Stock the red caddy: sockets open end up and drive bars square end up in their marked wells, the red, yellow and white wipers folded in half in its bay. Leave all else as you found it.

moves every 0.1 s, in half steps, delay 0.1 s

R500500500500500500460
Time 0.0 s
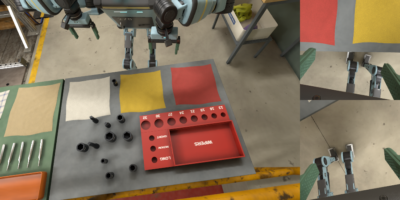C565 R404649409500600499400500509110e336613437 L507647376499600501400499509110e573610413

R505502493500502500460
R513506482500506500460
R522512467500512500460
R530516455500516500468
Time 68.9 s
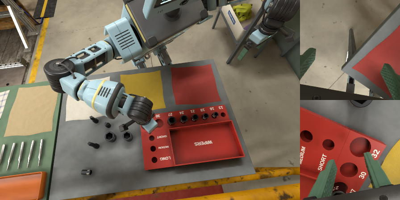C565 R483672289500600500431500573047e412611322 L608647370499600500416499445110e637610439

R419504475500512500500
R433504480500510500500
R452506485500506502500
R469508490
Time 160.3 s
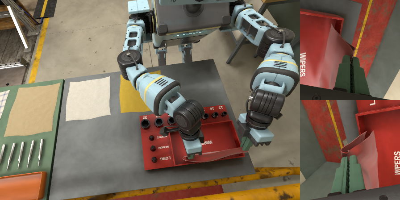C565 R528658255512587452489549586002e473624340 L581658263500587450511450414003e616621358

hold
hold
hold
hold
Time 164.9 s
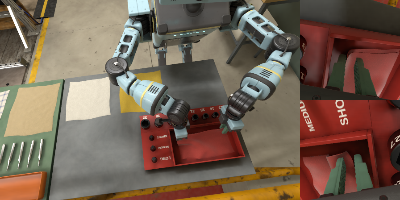C565 R523689280510596475488527596016e457635341 L578690288497596473512473404016e631631360

R498486500 L498486500
R499482504502500502500 L499482504
R501478506 L501478506502498498500
R501474508502500500500 L501474508
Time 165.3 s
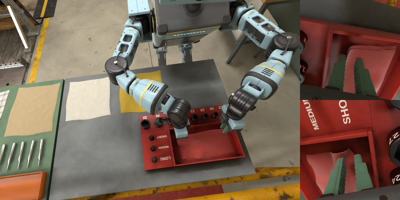C565 R523686281509596475487526596016e457633341 L577686288497596473512474404016e630630360

R497472508 L499472508502500500500
R497472508502500500500 L499472508
R501472508502500500500 L499472508502500500500
R501470508504500501500e500492502 L499472508504500501500e497478504
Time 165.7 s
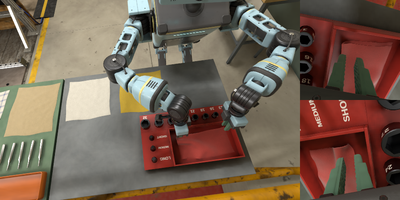C565 R522680282509597476488525596016e457631341 L577680290498597475512475404016e630627360

R499466508506500501500e506478501 L499466508504500501500
R499464508506500501500 L499464508506500501500
R501466508504500501500 L499466508506500501500
R499476506504500501500 L499474508
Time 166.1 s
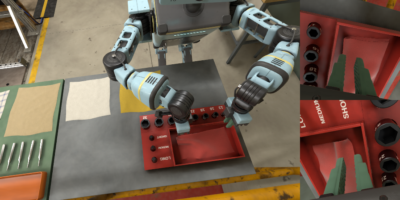C565 R522672284508598480488521597016e458626342 L577672292497598479512479403016e629621361

R500484502 L499484504502500500500
R500494500502500500500
hold
hold
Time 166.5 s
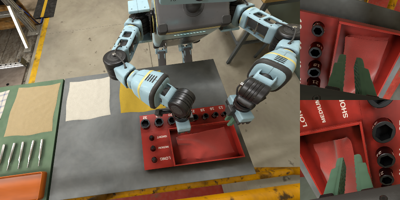C565 R522669284508598482488519597016e458625342 L577670292497598480512480403016e629620361

R505508485496500499484
R508516467492500499500
R511522451490500498500
R513524439488500498500
